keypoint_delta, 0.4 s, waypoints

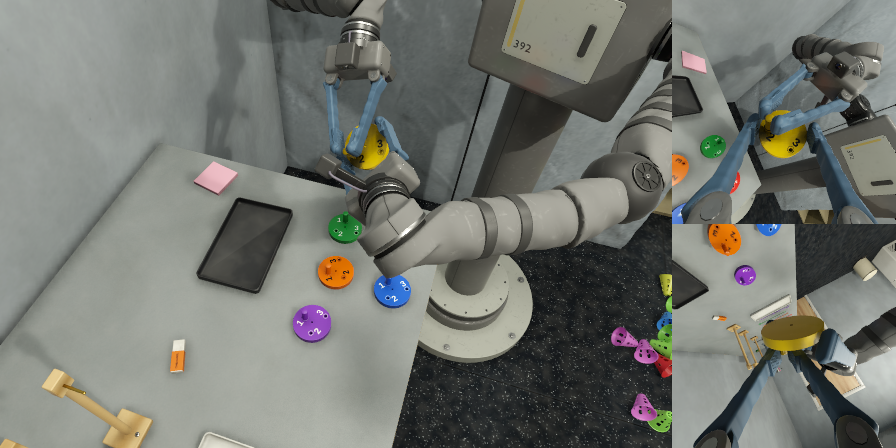R 12 536 546, -13 53 -84, 89 -32 -34, 10. L 42 546 558, -12 32 94, 69 -65 31, 73. Camera 873, -1 80 59, 100 1 0

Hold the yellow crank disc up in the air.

R502504502510497497493503504 L500499499491507496508491503
